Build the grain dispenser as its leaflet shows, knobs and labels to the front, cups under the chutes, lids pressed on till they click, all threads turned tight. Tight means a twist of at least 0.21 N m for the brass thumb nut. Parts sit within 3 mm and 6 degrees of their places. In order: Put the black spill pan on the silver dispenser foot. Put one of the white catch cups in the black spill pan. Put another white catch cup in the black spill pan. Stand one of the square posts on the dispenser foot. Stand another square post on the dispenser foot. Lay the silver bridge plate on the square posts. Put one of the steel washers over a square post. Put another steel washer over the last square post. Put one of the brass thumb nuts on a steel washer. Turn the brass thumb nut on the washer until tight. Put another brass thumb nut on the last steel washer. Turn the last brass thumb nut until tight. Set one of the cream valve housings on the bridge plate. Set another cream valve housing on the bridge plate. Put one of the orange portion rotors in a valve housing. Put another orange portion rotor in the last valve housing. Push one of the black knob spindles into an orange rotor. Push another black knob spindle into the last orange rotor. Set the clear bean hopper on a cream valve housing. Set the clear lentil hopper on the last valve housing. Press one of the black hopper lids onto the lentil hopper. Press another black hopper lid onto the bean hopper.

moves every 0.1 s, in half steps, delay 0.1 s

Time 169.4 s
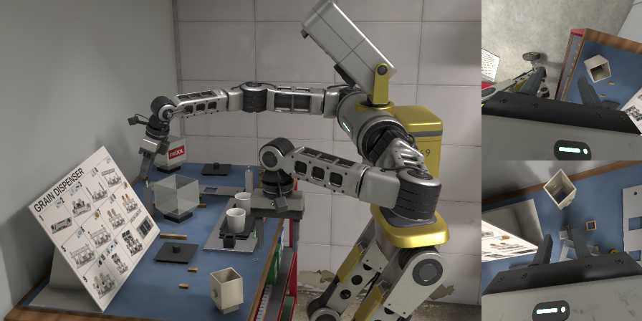C521 R425675688466594507520500598038e509624714 L516667552500600500402500522066e579623519

R500514500
hold
hold
R500500500
R500502500
R500510500500502500500
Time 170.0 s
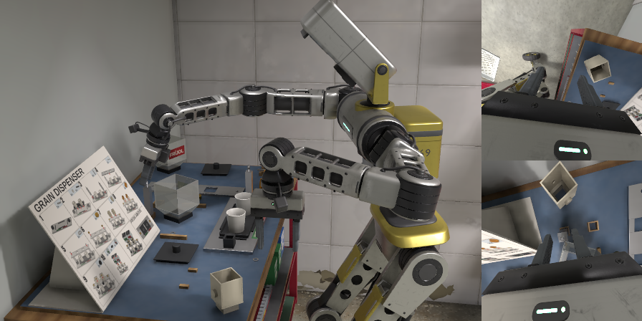C521 R425680688466594507520500598038e509626714 L516667552500600500402500522066e579623519

R500522500
R499536498500502500500
R499544498
R500540500
R499528503
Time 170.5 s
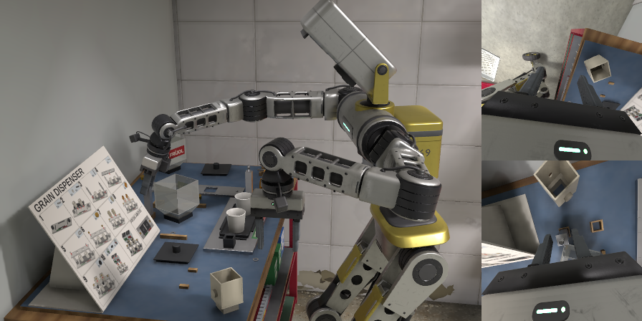C521 R425689687467594507522500598038e509631713 L516667552500600500402500522066e579623519

R501514502
hold
hold
hold
R500500500500500500462
hold
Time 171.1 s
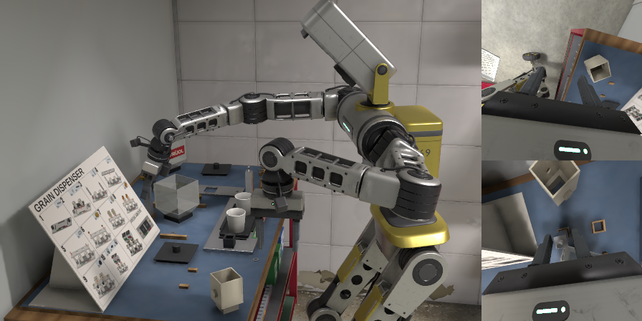C521 R425691688466594507522500598029e509632713 L516667552500600500402500522066e579623519

hold
hold
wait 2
R500484500
R500462500
R500430500
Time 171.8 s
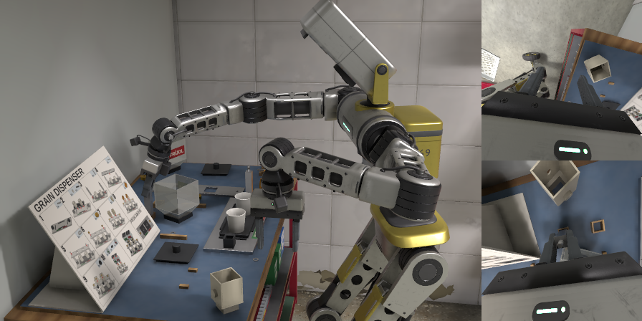C521 R425687688466594507522500598020e509630713 L516667552500600500402500522066e579623519

R500410500
R500400500
R501402497
R509414490
R519432484
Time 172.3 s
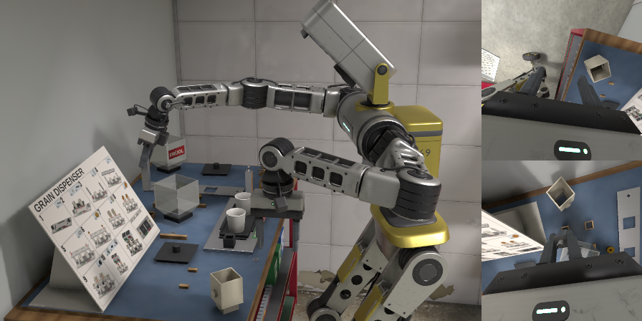C521 R426662687467594507522500598020e510618712 L516667552500600500402500522066e579623519

R534456472
R547476460
R562494448
R571506438
R580516430
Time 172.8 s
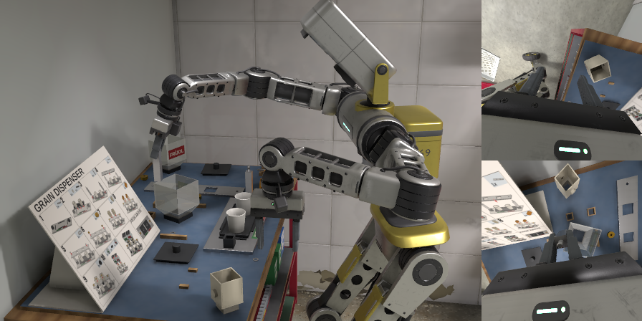C521 R439656675466594508522500598020e511613718 L516667552500600500402500522066e579623519

R589522425
R592528422
R592530422
R590534422
R589536425
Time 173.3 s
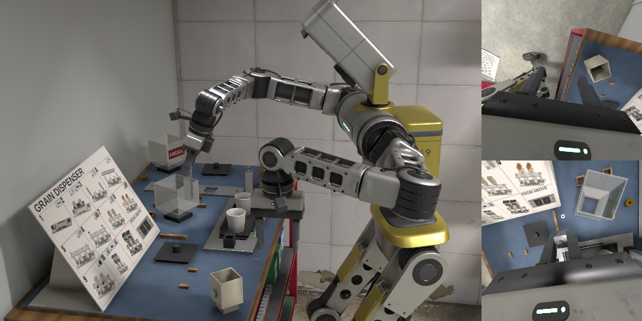C521 R461663655466594508522500598020e511613717 L516667552500600500402500522066e579623519

R582534430499500498500
R572530438
R558524450
R545522461
R537524468
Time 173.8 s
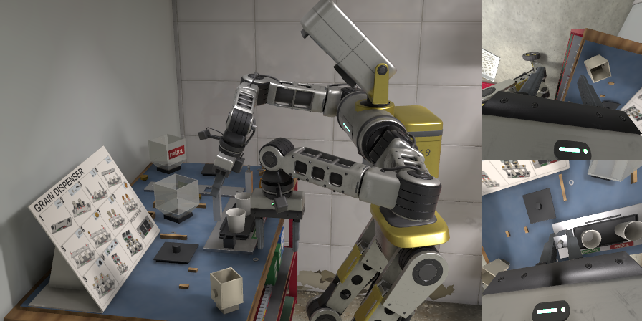C521 R481671638467594507522500598020e509615706 L516667552500600500402500522066e579623519

R532528473
R523530481
R513530489
R505518496
hold
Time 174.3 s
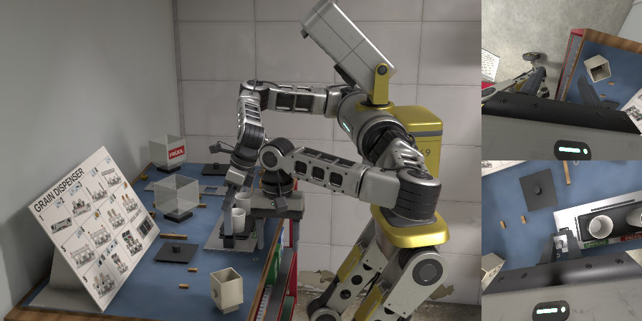C521 R487679633467594507522500598020e509619700 L516667552500600500402500522066e579623519

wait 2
R500502500
R501506502
R501508502
R501510502
R501510502
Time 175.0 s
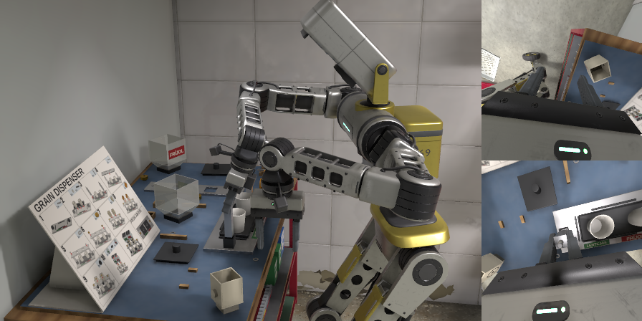C521 R487681633467594507522500598020e509620701 L516667552500600500402500522066e579623519

R500510500
R500510500
R500510500
R500508500
R500510500
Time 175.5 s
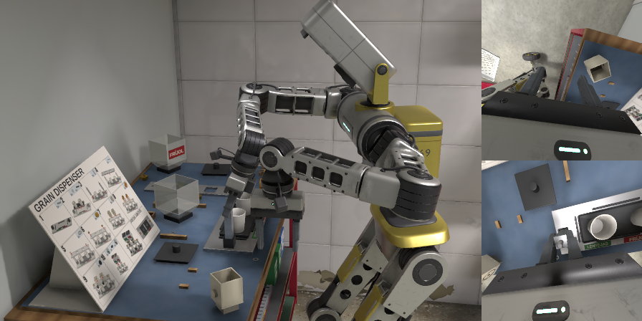C521 R487684633467594507522500598020e509622701 L516667552500600500402500522066e579623519

R500510500
R500510500
R500510500
R500510500
R500510500
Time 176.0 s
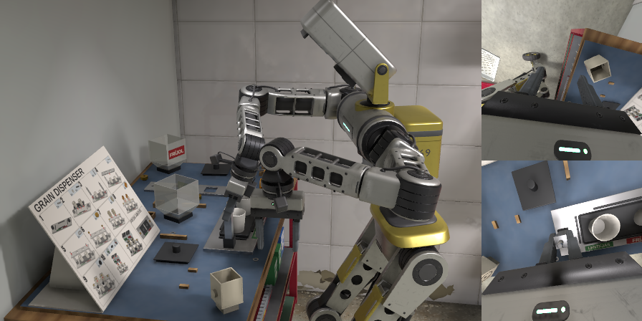C521 R487686633467594507522500598020e509623700 L516667552500600500402500522066e579623519

R500508500
R500506500
hold
hold
R500502500500500500514
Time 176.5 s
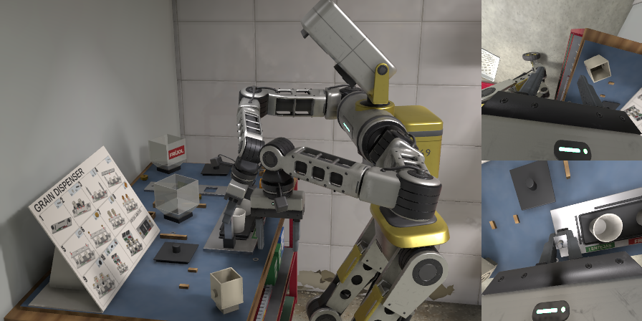C521 R487688633467594507522500598020e509624700 L516667552500600500402500522066e579623519

R500500500
hold
R500496500
R500484500
R500466500
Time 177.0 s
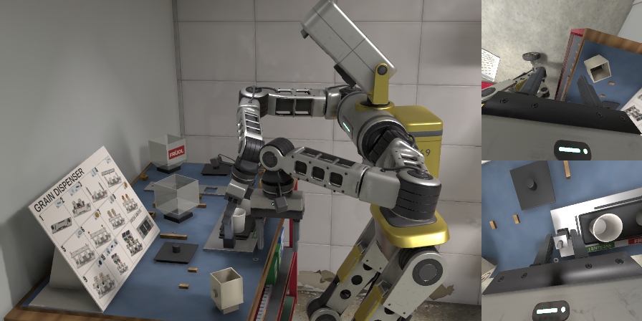C521 R487687633467594507522500598034e509623700 L516667552500600500402500522066e579623519

R499446503
R498434507502500499503
R493436522499500498500
R489448539499500496540
R484472553500500494540
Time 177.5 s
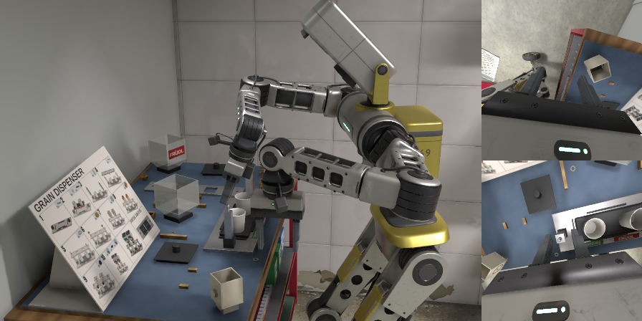C521 R486671638468594507522500598067e509615706 L516667552500600500402500522066e579623519

R480490566500502494519
R475504585499502492500
R472510601498500490500
R470512610498500490500
R466512612498500490500
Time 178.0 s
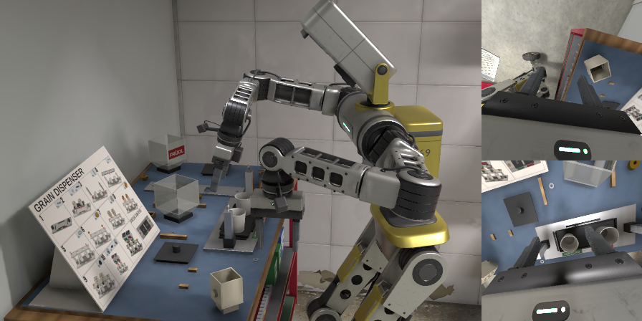C521 R479671662475597505522500597086e513617728 L516667552500600500402500522066e579623519

R467512614498502490500
R467512614498502490500
R467514614498500490500
R467516614498500490500
R468524611499502487500e533508545
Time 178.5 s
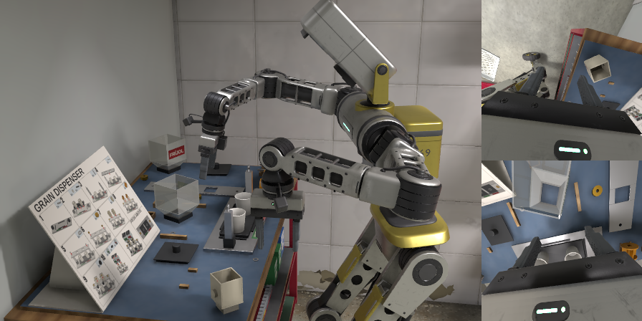C521 R470675694485599503523501597086e524622749 L516667552500600500402500522066e579623519

R467532609500502489500
R468538607498500490500
R472546605498500490500
R473550596499502492500
R475548585500502494500
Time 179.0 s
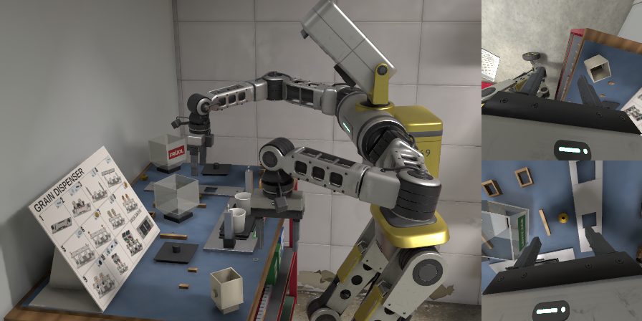C521 R463685720494600501524500597086e529626755 L516667552500600500402500522066e579623519

R479542568500500496500
R484536553499500496500
R486536542499500496500
R488536537
R492538524501500497500
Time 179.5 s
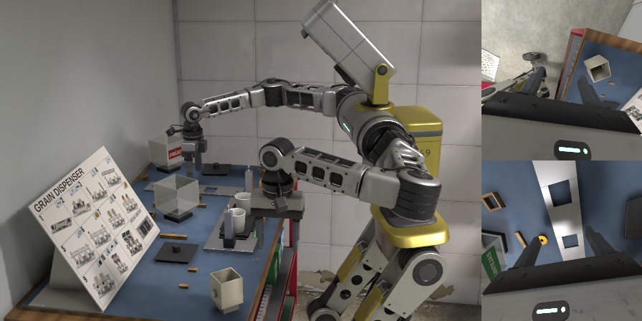C521 R459696737499600500524501597086e529631755 L516667552500600500402500522066e579623519

R497532514
R500520504
hold
hold
hold
R499510498
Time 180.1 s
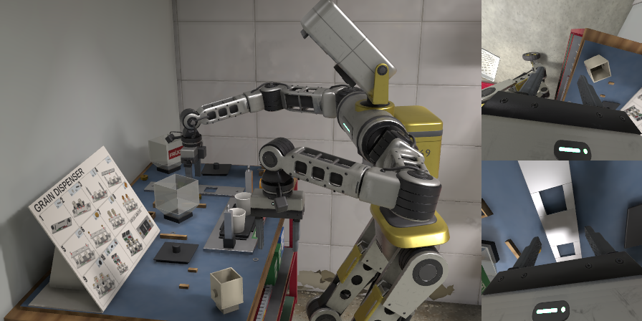C521 R458702739500600500524500597086e528634753 L516667552500600500402500522066e579623519

R499522498
R499532498
R498532501
R500524500
R500516500
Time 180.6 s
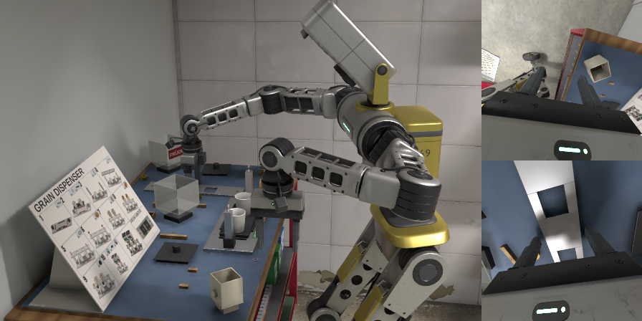C521 R458708739500600500524500597086e527637752 L516667552500600500402500522066e579623519

hold
R500502500
R500500500500500500460
R500500500500500500460
R500500500500500500460
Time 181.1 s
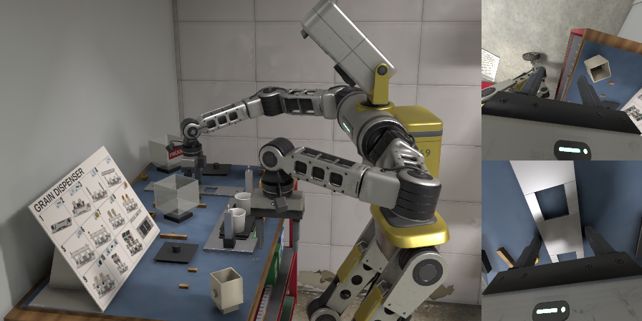C521 R458710739500600500524500597071e527637752 L516667552500600500402500522066e579623519

R499500498500500500490
R500500500500500500490
R500500500500500500490
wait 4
R501484497
R500464496498502501500
R503434490499508503500
R511412483500512500500
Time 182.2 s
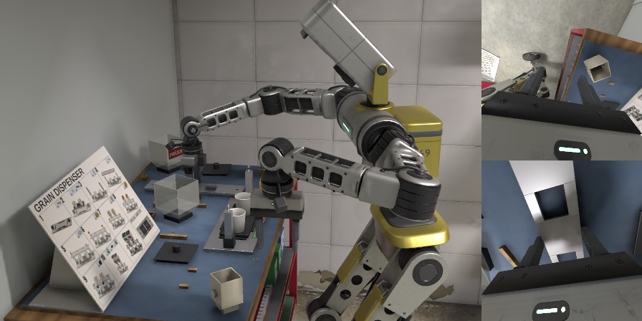C521 R458705739500600500525500597072e528634754 L516667552500600500402500522066e579623519

R515406477500514500500
R516412475500516500500e508460510 Le502500499
R513430478500514500500e507464506
R509448484500510500500
R508458486500508500500
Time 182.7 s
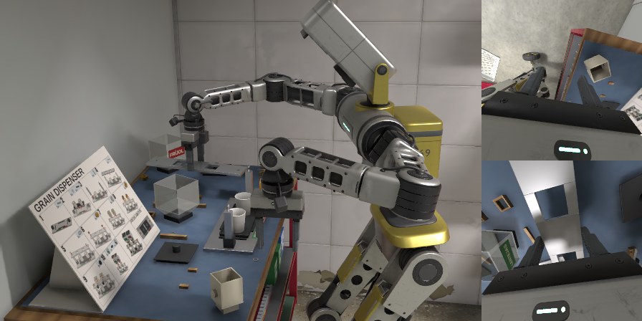C521 R462684733500600500538500592072e530625756 L516667552500600500402500522066e579623519

R508458486500508500500
R508458486500508500500
R508460486499508498500
R508460486498508501500
R509460486500508500500
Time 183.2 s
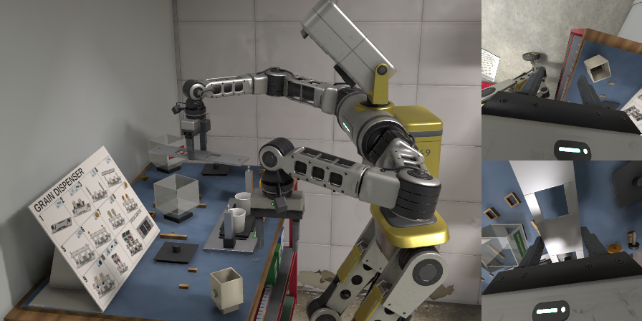C521 R463674729500600500545500589072e530622756 L516667552500600500402500522066e579623519

R511462485500510500500
R510468481500512500500
R512480476500514500500
R516490470500516500500
R518496469500518500500
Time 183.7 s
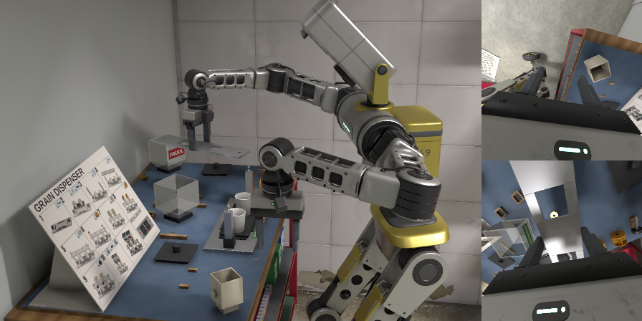C521 R467666724500600500556500583072e531619756 L516667552500600500402500522066e579623519

R518496469500518500500
R516498470498518501500
R516498470498518501500
R519498471499520498500
R518498469499518498500
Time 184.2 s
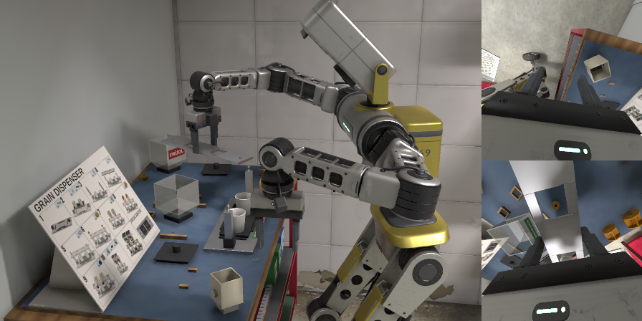C521 R471666715499600500570501572072e531619756 L516667552500600500402500522066e579623519

R518498469500518500500
R518498469500518500500
R516498470500518500500
R517498468500520500500
R524500456500526500500
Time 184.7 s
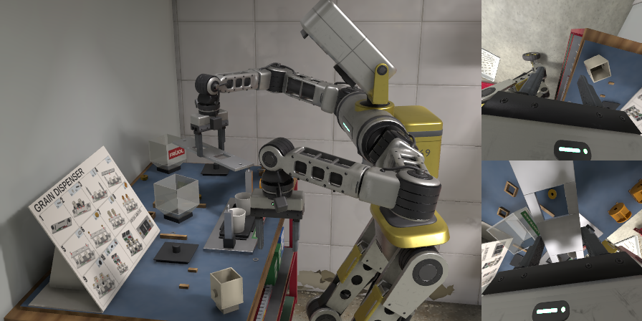C521 R476666707500600500582500557072e529619755 L516667552500600500402500522066e579623519

R532500445500534500500e490486487
R544500425500546500500
R553500409498556501500
R551502410497556499500
R545502423497550499500
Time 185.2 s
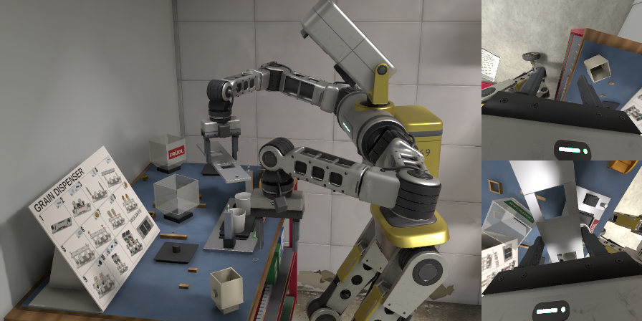C521 R487667687499600500598501518072e524616748 L516667552500600500402500522066e579623519

R536502439499538498500
R529502452500530500500
R523508459500526500500
R520514462500524500500
R515522473500516500500
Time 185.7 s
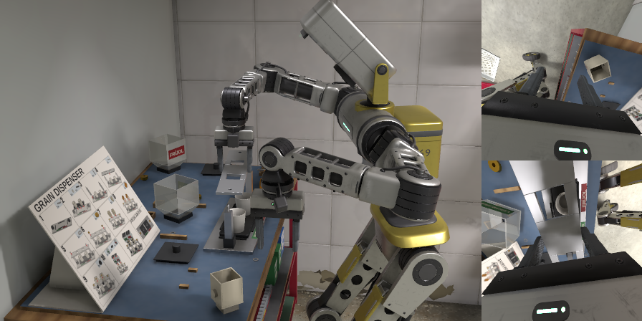C521 R495669672500600500599500485072e519615740 L516667552500600500402500522066e579623519

R509524486500508500500
R504514494
hold
R500498500
hold
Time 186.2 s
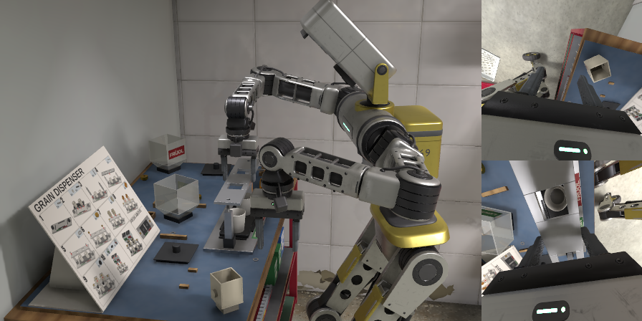C521 R497674669500600500598500479072e518617738 L516667552500600500402500522066e579623519

R498498501500502500500
R500500500
R501506502
R501508502
R498508501
R500508500
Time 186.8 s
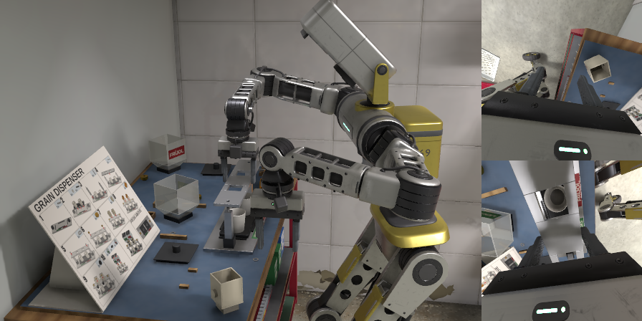C521 R496676670500600500598500478072e518618739 L516667552500600500402500522066e579623519

R500508500
R500508500
R500508500
R500510500
R500510500
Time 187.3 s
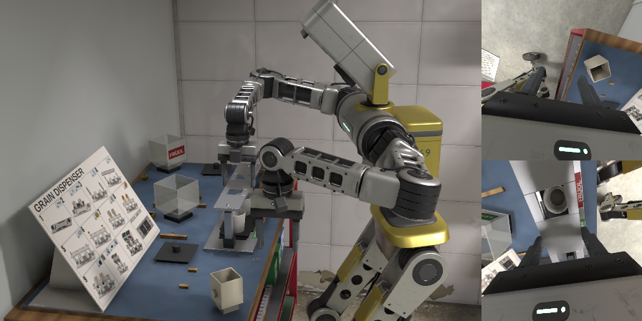C521 R496679670500600500598500478072e518619739 L516667552500600500402500522066e579623519

R500508500e500498500
R502506499e501498502
R502502499e500498500
hold
hold
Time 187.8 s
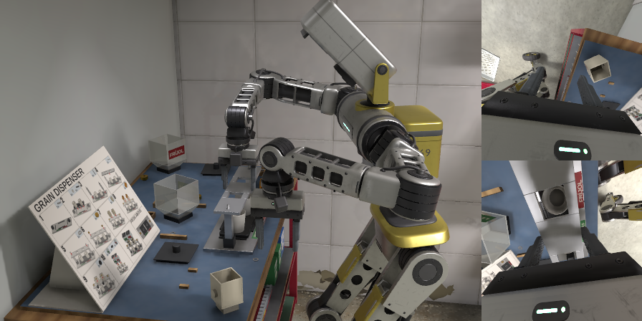C521 R496681670500600500598500478072e518619738 L516667552500600500402500522066e579622519

hold
R500502500500500500510 L499506513500510500500
R500500500 L496512529500524500462
L490520551500542500500
R500496500 L487528572500558500500
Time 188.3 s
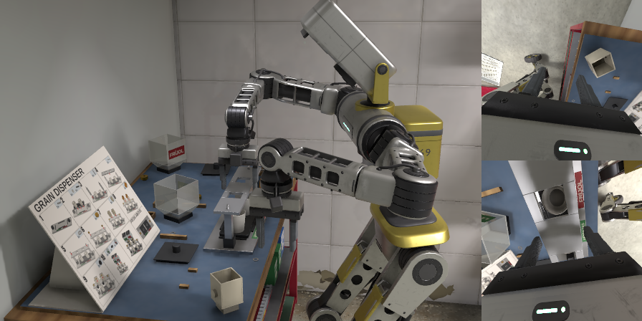C521 R496681670500600500598500478082e518619738 L516669557500600500406500534045e577622519

R501486502 L485536587500570500500
R501472508 L482540597500578500500
R502466521 L481542602502582499500e414474533
R503466535 L482542603502584499500
R505474547 L481540602500584500500
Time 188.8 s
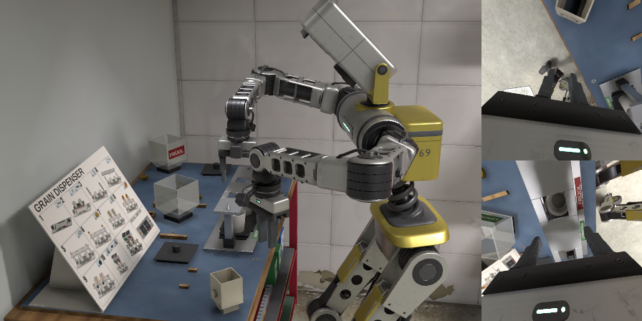C521 R497674674499600500598501478082e520617742 L511681585500600499458501591028e553615528

R506486555 L481540602503582501500
R508492570 L483538595503576501500
R508494583 L485534583502568499500e429504562
R510494599 L486532570500556500500e443504557
R513492611 L490534557501546502500e455510550
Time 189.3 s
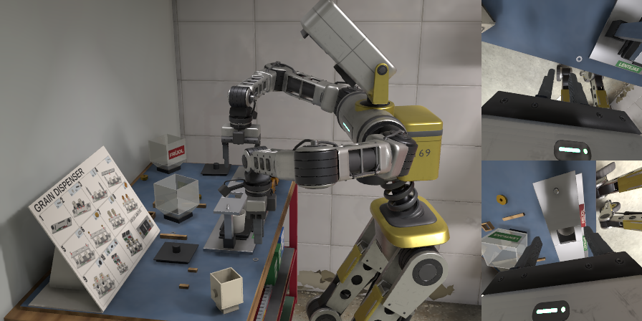C521 R499671695499600500598501478082e534618759 L507691609501600499525500597028e532616545

R512492613 L492540546501538502500
R512492613 L492546535503528501500
R512492613 L497544520502516499500
R512492615 L498534507500506500500
R512492615 L498518501
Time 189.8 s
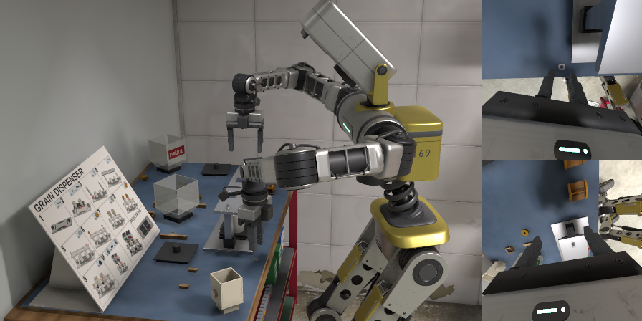C521 R503669723499600499598500478082e553622772 L506701617500600500546500589028e526620552

R512494613
R512494603 L500500500500500500500
R511494590
R506496566
R503498542
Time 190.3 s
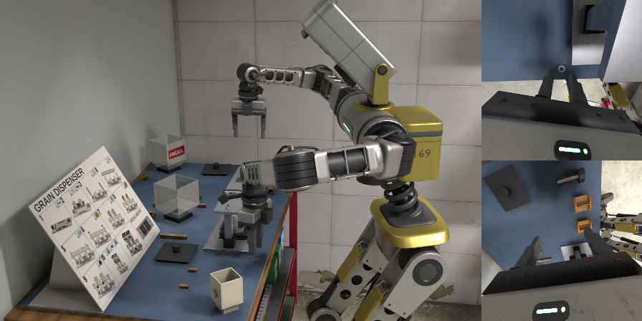C521 R507667752500600499598500478082e573627778 L506703617500600500546500589028e525622553

R501498519
R500498506
hold
hold
L500510500
L500522500
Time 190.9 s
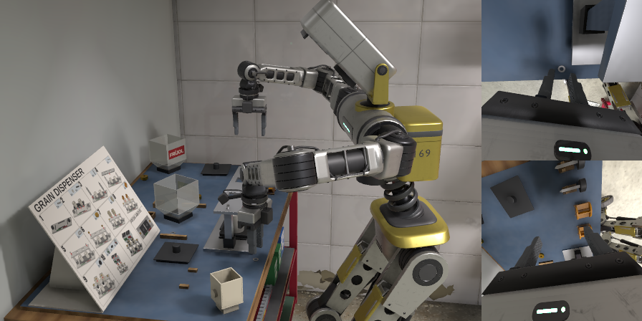C521 R507667755500600500598500478082e574627778 L506703617500600500546500589028e525622553

L500530500
L500532500
L500526500
L500516500
hold
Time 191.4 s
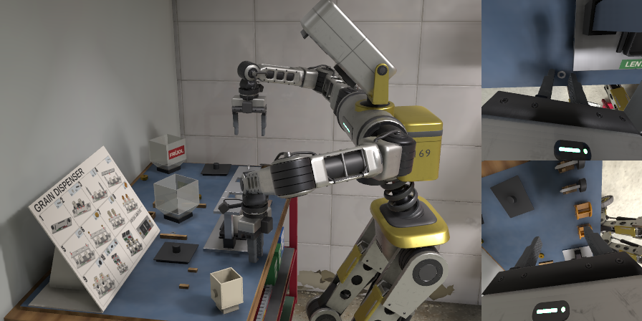C521 R507667755500600500598500478082e574627778 L506710617500600500546500589028e524626554

hold
L500504500500500500497
hold
L500504500500500500497
L500504500500500500497
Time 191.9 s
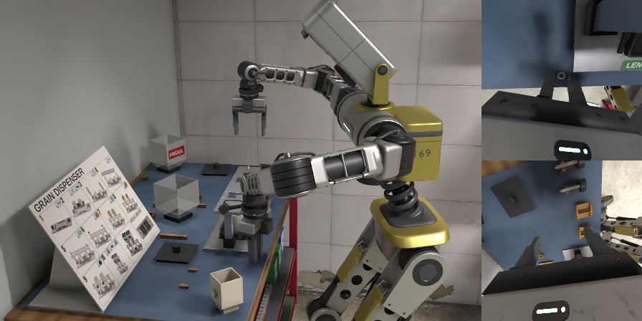C521 R507667755500600500598500478082e574627778 L506710618500600500546500589023e524626554

L499504498500500500497
L499504498500500500497
L499504498500500500497
L500504500500500500497
hold
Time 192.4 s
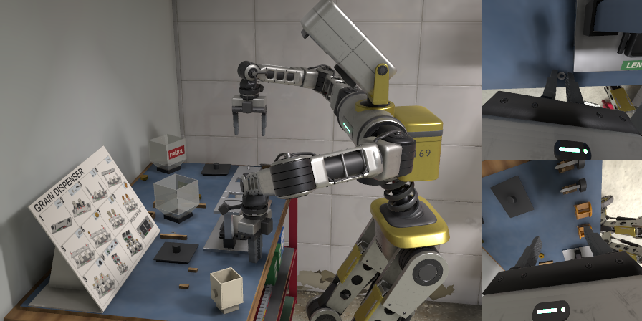C521 R507667755500600500598500478082e574627778 L506710617500600500546500589016e524626554

L500504500500500500497
hold
L500504500500500500497
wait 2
L502484499
L500462500
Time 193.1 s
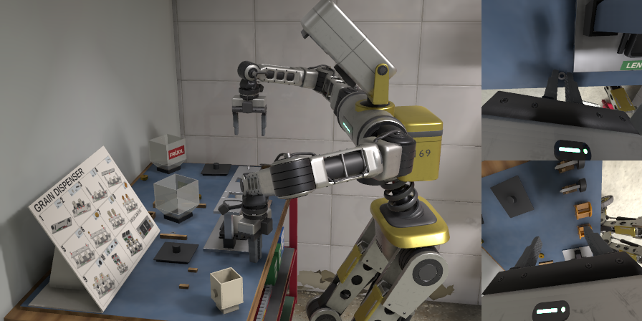C521 R507667755500600500598500478082e574627778 L506709617500600500546500589014e524625554

L497430503
L492408507
L484398515e506444504
L476400520e500446517
R500502500 L468410527
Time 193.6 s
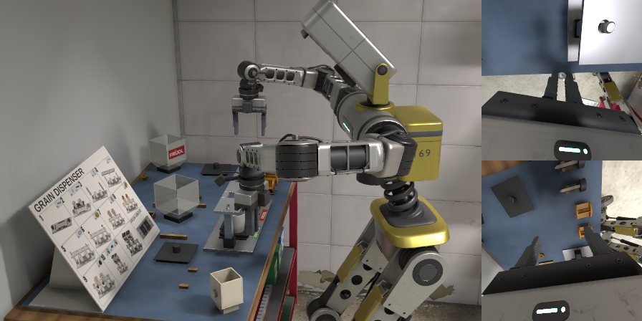C521 R507667755500600500598500478082e574627778 L503688620500600500546500589014e526616553

L463426532
L458444536
L456460536
L460476535
L467492530
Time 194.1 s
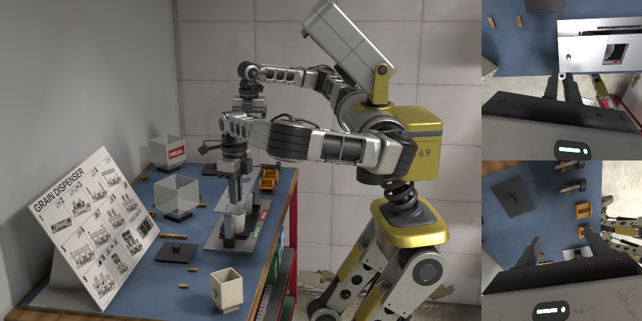C521 R507667755500600500598500478082e574627778 L493671629500600500546500589014e523608563

L477512519
L487524510
L493518503
L498506501
hold
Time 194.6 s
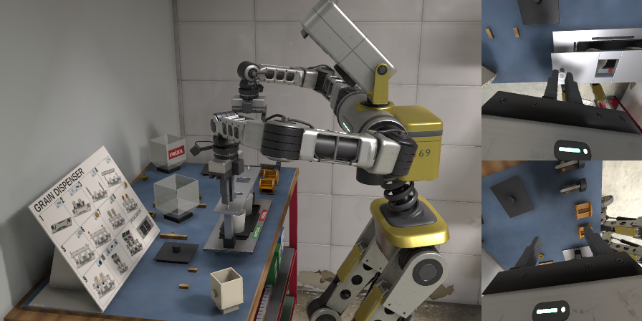C521 R507667755500600500598500478082e574627778 L488674633500600500546500589014e520610569

hold
hold
L500504500
L500508500
L500510500
L500510500
